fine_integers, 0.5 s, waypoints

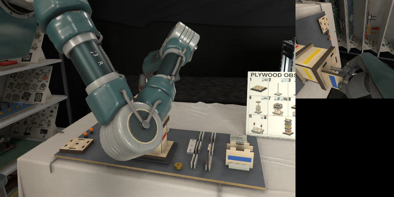R 417 -285 315, 75 3 -66, -6 100 -3, 6, tips 15 35 124, 24 56 125, 7 55 125, -10 43 56, -22 42 51. Base. Camera -378 -527 498, 90 33 -29, 33 -94 -5
41692,-28494,31493,-851,22939,-6,586,1538,3456,12425,2367,5574,12547,682,5510,12550,-1008,4315,5585,-2199,4208,5080,0,0,0

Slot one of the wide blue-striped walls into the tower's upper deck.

40753,-28462,35808,-858,22936,-2,2036,1534,2878,12390,2367,6374,12547,682,6410,12550,-1003,4064,6353,-2115,4063,5602,2,-1,0
